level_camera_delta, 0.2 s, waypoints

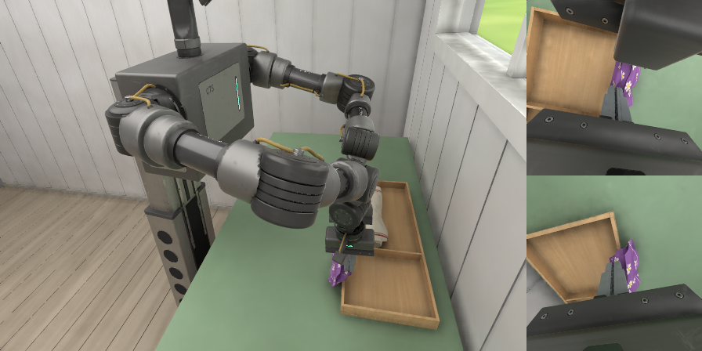R 174 650 582, 8 99 9, -97 5 24, 2. L 192 650 648, -5 91 -41, -97 6 25, 2. Base. Camera 746, -4 53 85, 100 7 0

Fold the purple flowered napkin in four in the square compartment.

R527530493501500503501 L526529493500499503501 B500500499
